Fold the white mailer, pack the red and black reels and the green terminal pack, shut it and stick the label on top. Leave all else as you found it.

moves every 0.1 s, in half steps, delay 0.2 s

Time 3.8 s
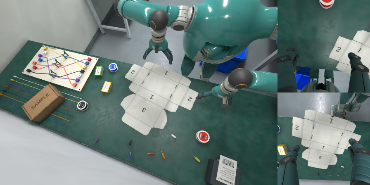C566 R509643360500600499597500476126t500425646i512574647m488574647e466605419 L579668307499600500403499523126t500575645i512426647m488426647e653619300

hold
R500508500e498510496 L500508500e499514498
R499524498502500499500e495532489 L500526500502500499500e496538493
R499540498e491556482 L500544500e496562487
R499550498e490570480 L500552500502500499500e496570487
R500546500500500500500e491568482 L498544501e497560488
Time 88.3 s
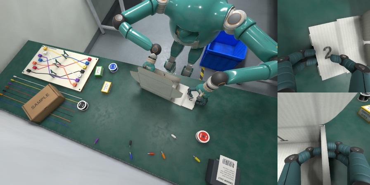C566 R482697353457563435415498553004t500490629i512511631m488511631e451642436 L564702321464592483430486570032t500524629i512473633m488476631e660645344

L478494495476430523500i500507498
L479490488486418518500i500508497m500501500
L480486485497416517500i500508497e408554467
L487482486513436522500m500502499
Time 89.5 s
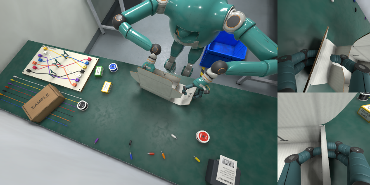C566 R482697353457563435415497553004t500490629i512511631m488511631e451642436 L551689325436573476423441524028t500524629i512482628m488476631e663650345

L444448536513556518500
L446448535510546511500i500497501
L453454532506532504500
L468468520504518500500
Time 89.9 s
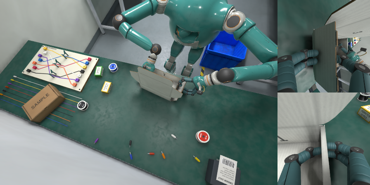C566 R482697353457563435415497553004t500490629i512511631m488511631e451642436 L540677334423563514449427546028t500524629i512479630m488478630e655654341

L486486507502508499500i500499500
Lm500501500
L499502498m500500501
hold
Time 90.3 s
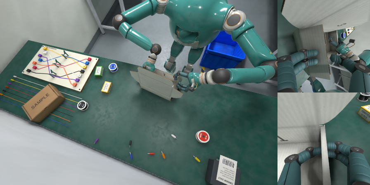C566 R482697353457563435415498553004t500490629i512511631m488511631e451642436 L535671338426562525455426550028t500524629i512478631m488479630e649655339

Lm500499500
Lm500498500
L498504496
Lm500498501
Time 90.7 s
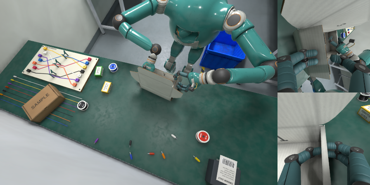C566 R482697353458563435415498553004t500490629i512511631m488511631e451642436 L535671338426562525455426550028t500524629i512477631m488479630e649655339

hold
Lm500498501
Lm500498501
L496504500
L478508511m500499501
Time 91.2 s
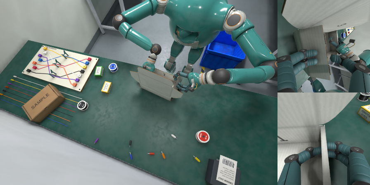C566 R482697353458563435415498553004t500490629i512511631m488511631e451642436 L535672338426562525455426550030t500524629i512477631m488477630e649655339

L462514523
L460522524499500498500
L468526516498498496500m500499501
L485526505496496493500
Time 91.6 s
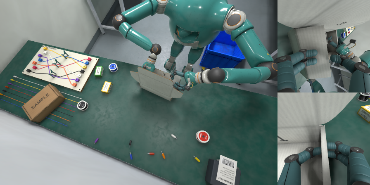C566 R482697353458563435415498553004t500490629i512511631m488511631e451642436 L529674342426563525455427550030t500524629i512477631m488476630e644657338

L503522496496496491500
L515524490496498491500m500499502
L526526485496498491500
L529528481496496491500m500494503
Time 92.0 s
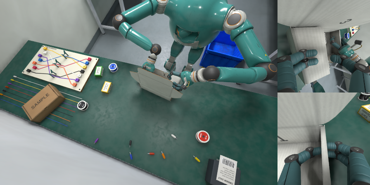C566 R482698353458564435415498553004t500490629i512511631m488511631e451642436 L529677341429568521449431552028t500524629i512477631m488481629e642656337

L529526481496496493500
L522530485497496488500m500492504
L514534491493496486500m500491505
L505536496489494478500m500490505
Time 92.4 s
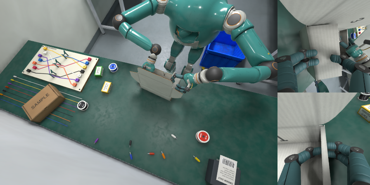C566 R482697353458563435415497553004t500490629i512511631m488511631e451642436 L534682338434573516443437553027t500524629i512477631m488481629e646654338

L497540499487492473500t500501501
L493540499482490467500m500499500
L493538499477488462500m500503498
L493534499475486459500t500499501m500504497
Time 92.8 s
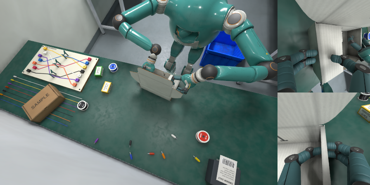C566 R482697353458563435415498553004t500490629i512511631m488511631e451642436 L535689338448585505430454555033t500525629i512477631m488472633e639653336

L493534499476486456500m500503498
L492534497475486454500e402482495
L494534496472486460500e413484500
L491526486461490484500t500498499i500502500m500502499
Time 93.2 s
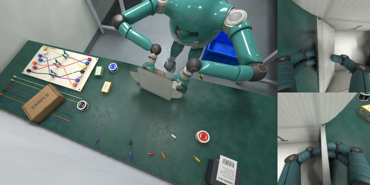C566 R482697353458563435415497553004t500490629i512511631m488511631e451642436 L534696337477596485416488553032t500525630i512477630m488476631e620649334

L489516477451494508500t500496498i500505499m500504499
L486510471449498523500t500494498i500506499m500505499
L485506469452500525500t500493497i500506498m500505498
L489504472465500519500t500489495i500509496m500509497
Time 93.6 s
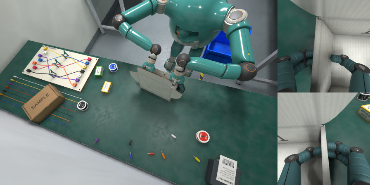C566 R482697354457563436416497554004t500490629i512511631m488511631e451642436 L532699333479586453412505548027t500523628i512479630m488478629e614649334

L497502479479500512500t500487494i500512495m500511496
L503502483488500508500
L505500487492500506500t500487495i500513495m500512497
L504500489493500504500t500488495i500512495m500511498
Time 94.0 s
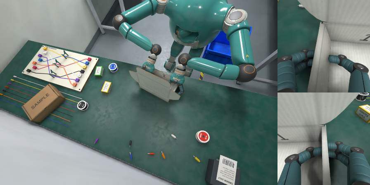C566 R481697353455563437417497555004t500491629i512512631m488511631e451642435 L531699329471573439412504547017t500517626i512483628m488483627e616652334

L501500493495500503500t500489496i500511496m500509499
L499502494t500490496i500510496m500509499
Lt500490496i500511496m500509499
Lt500489495i500512495m500510498
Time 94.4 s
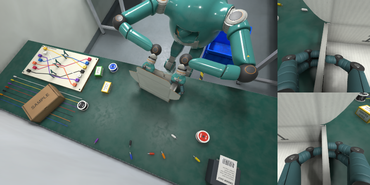C566 R481697353455563436417497555004t500491629i512512631m488511631e451642435 L532699329469570436412504547006t500511626i512489628m488488627e618653334

Lt500488494i500513494m500511497
Lt500487493i500513493m500512497
Li500514492m500512496
L496502491498502501500t500488493i500512493m500510497
L489506486492506506500t500491495i500510495m500508498
L481510480485510510500t500493496i500509495m500507499
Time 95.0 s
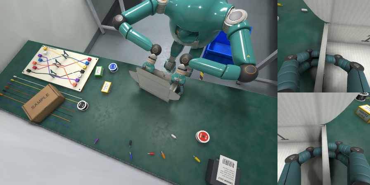C566 R481697353455563437417497556004t500491629i512512631m488511631e451642435 L532699329469570436412504547005t500511628i512489630m488489628e618652334

L485514483485508510500t500494497i500508496m500506500
L489520487489504510500t500495497i500507495m500505500
L492526488491504509500i500506497m500506499
L492530488491504509500t500497498i500505498m500505499
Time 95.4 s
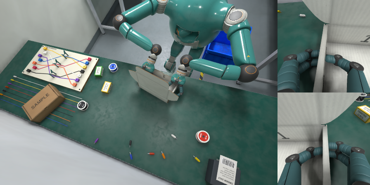C566 R481697354454562437418496557004t500492629i512513631m488512631e451642435 L530698327464564433414505551005t500510628i512489630m488488628e618654335

L495532489t500499500i500502500m500502501
R509516496489492505500 L495534489t500501500i500500501m500501501
Lt500503500i500499500m500499501
hold
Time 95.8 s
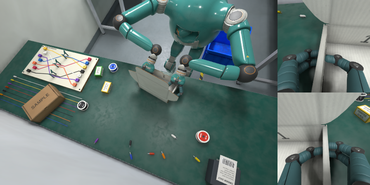C566 R481697354454563437418496557004t500492629i512513631m488512631e451642435 L530699327464564432414504550006t500510628i512487630m488487627e618654335

hold
hold
R502506499496496502500t500513489i500484491m500485491 L496520493498502501500t500497502i500499501m500497504
R498500501504500498500t500511491i500486492m500487492 L496510495505502496500t500496502
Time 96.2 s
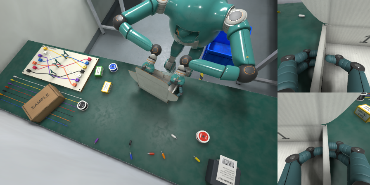C566 R481697354454563438418497557004t500492629i512513631m488512631e451642435 L529699327463564433414504551011t500513628i512485630m488485627e618654335

R498496501t500510492i500487493m500488493 L494506496502502499500m500497503
R497496499496496502500t500509493i500489495m500489495 L496502497t500497501
R493500490496494502500t500509493i500490495m500490495e496494506 L495502494495498504500t500497500
R486500476498492501500t500508494m500491496e499492503 L489502486496494502500t500497500
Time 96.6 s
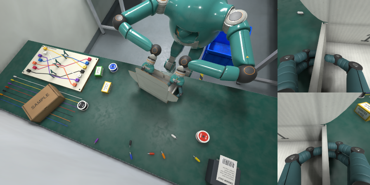C566 R480697354455566440418496557004t500491629i512512631m488511631e451641435 L529700327465568435414505551009t500509630i512484630m488482631e617654335

R477500462498488501500i500491496 L483504479498490501500t500500498i500502499m500502499
R471500454498484501500m500492496 L480502477500488500500t500498497i500505498m500505498
R470500452498484501500i500492496 L479502475500486500500t500495495i500508497m500508497
R472500451497484499500 L479502475500486500500t500494496i500508497m500507497
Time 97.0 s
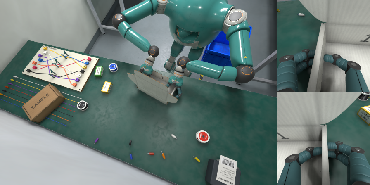C566 R476697348458566437415496552004t500490629i512512631m488511631e451640436 L526700324468566432411505546008t500508629i512483630m488482631e613655335

R472500451497484499500t500508494 L477502476501488502500e467496505
R472500451498486501500 L475502477499488503500
R473500449500486500500 L477502476498488501500
R475502452499484498500e507498488 L478502477500488500500
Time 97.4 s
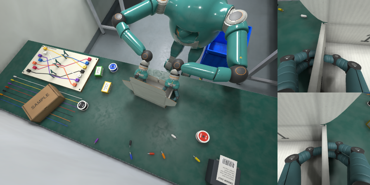C566 R470697337465566433410496543004t500490629i512512631m488511631e451640436 L522700318476567430407505537006t500507628i512484630m488484630e606654336

R479502461497486499500 L480502481500490500500
R486502471498490501500 L484502486500492500500
R495502485
hold
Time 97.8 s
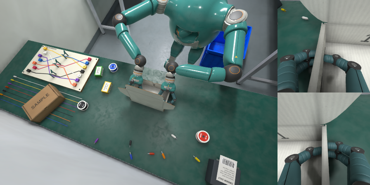C566 R464697328472566430406496535004t500490629i512512631m488511631e452640434 L518700314482567427404505528005t500507628i512484630m488484630e600655337

hold
R501500502t500506496i500494498m500494497 L496506500t500496498i500506498m500504498
R498500501500500500500t500502498i500498499m500498499 L495508498502502499500t500499499i500502499m500502499
R498500501502500499500t500499500i500501500m500501500 L496508497504502498500t500501500i500499500m500499500
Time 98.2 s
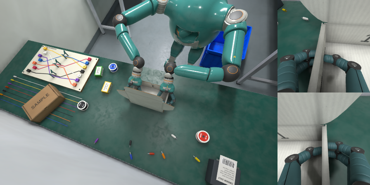C566 R463697327472566430406496534004t500490629i512512631m488511631e452640434 L517700313483567427404505527005t500507628i512484630m488484630e600655338

R500498500504500498500t500498500i500502500m500502500 L497504499505500497500t500502500i500498500m500498500
R500494500508500498500t500497500i500503500m500503500 L497500499509500496500t500504500i500497500m500497500
R498488501512500497500t500496500i500504500m500504500 L499490498513502496500t500505500i500496500m500496500
R500464504518502491500t500487501i500512499m500511499 L502466504519504497500t500514501i500490501m500491500
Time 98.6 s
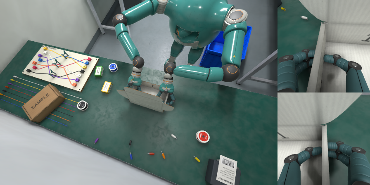C566 R463696327473568432406496534009t500488630i512515631m488514632e453638434 L517700313485570430404506527010t500509628i512482630m488482630e599654338

R502438513525502488500t500489500i500509499m500509499 L504440509523508498500t500513501i500492501m500494500
R503408521528504484500i500505499m500506499 L507414514529510499500t500510502i500497501m500498501
R496398529526508485500t500498499i500499500m500501500 L515400513529508499500t500506500m500500501
R460424542515516490500t500492499i500507500m500508500 L538414495520500499500t500512503i500493501m500492501
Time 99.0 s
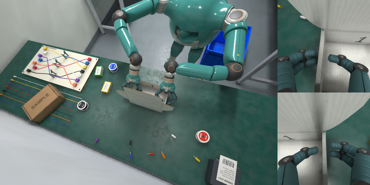C566 R464684330478580445406499535030t500477630i512524630m488523631e454629433 L517689315482581444406503533030t500522629i512474630m488475630e602647336

R422464554507528496500t500488505i500515509m500516509e482472545 L563442474509492500500t500514507i500484512m500483512
R399490558504534498500t500483513i500520515m500520515 L580474454504488498500t500523516i500480515m500480515
R396496555502534499500t500478515i500522514m500522514 L592492442502484499500t500520513i500485512m500485512
R396502555502536499500i500514508m500514508 L596502437502482499500i500491505m500490505
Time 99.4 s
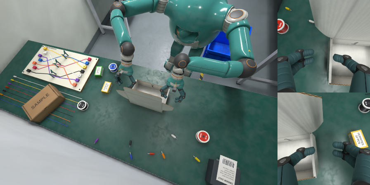C566 R450673341474585455414500551054t500465635i512536639m488537639e452623440 L529675311484586451405500530059t500537637i512461641m488461641e612640334

R396502555502536499500 L596502437502484499500i500494502m500494502
R394502556502534499500 L594502436502484499500
R394502556502534499500 L592502437502484499500
R396502555503536501500e493500526 L593502439502482499500
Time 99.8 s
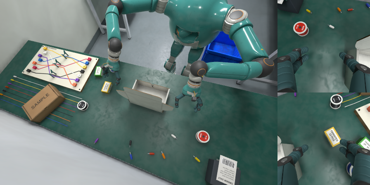C566 R427674353464586464430501571085t500449646i512550646m488551647e448624449 L550675297491586451402500518083t500551646i512451646m488451646e629640334

R401502553501534502500e494498516 L591502440502484499500
R418500542500528500500e496500511 L576502450502488499500
R440500532500520500500 L554500465499490498500
R468500516 L527500482
